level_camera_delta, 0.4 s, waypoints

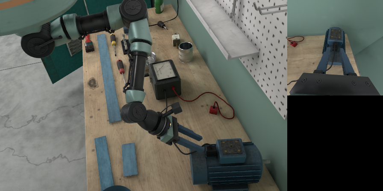R 84 728 523, 75 66 -2, -2 0 -100, 32. Camera 924, -8 69 72, 99 12 0

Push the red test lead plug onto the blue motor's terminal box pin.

R543470546500504497500
